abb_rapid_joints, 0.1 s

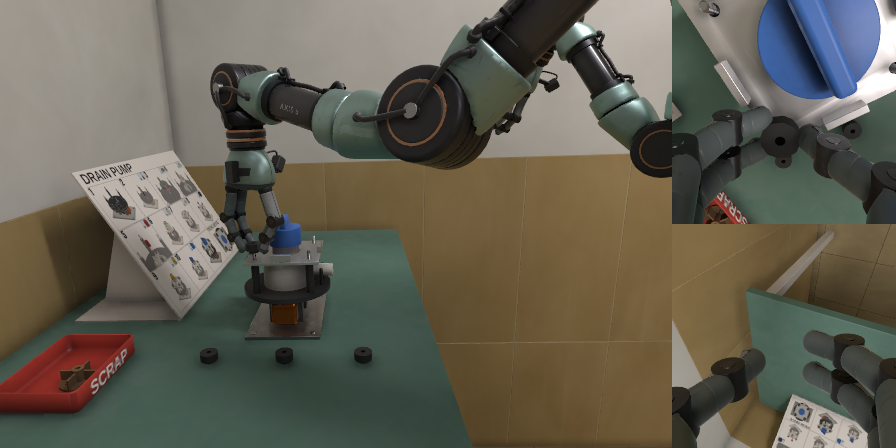R joints 13 -3 132 -3 -112 -146, 506 -232 311, 54 0 -84, -68 58 -44, 24, tips 0 -21 145, 12 20 146, -12 20 146. L joints 35 15 69 13 -104 8, 587 359 151, 0 0 -100, -97 -23 0, 16, tips 0 17 145, 12 -16 147, -12 -17 146. Torso joints 823. Base. Camera -8 730 349, 71 -66 -24, -68 -73 -3
T_ROB_R: MoveAbsJ [13.1,-2.6,132.3,-2.8,-112.5,-146.2], vmax, fine, tool0;
T_ROB_R: g_MoveTo 23.8;
T_ROB_R: Set_thumb [0.0,-20.9,145.5];
T_ROB_R: Set_index [11.5,20.3,146.3];
T_ROB_R: Set_middle [-11.5,19.7,146.3];
T_ROB_L: MoveAbsJ [35.1,15.1,68.8,12.8,-104.1,7.6], vmax, fine, tool0;
T_ROB_L: g_MoveTo 16.3;
T_ROB_L: Set_thumb [0.0,16.9,145.3];
T_ROB_L: Set_index [11.5,-15.8,146.8];
T_ROB_L: Set_middle [-11.5,-17.2,146.4];
Set_torso [822.6];
Set_base [0.0,0.0,0.0];

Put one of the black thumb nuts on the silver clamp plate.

T_ROB_R: Set_thumb [0.0,-21.6,145.3];
T_ROB_R: Set_index [11.5,20.6,146.2];
T_ROB_R: Set_middle [-11.5,20.1,146.4];
T_ROB_L: MoveAbsJ [35.2,15.1,67.9,12.8,-103.5,-1.0], vmax, fine, tool0;
T_ROB_L: g_MoveTo 1.1;
T_ROB_L: Set_thumb [0.0,5.9,141.2];
T_ROB_L: Set_index [11.5,-7.3,144.1];
T_ROB_L: Set_middle [-11.5,-7.9,143.3];
Set_base [0.2,0.0,0.0];
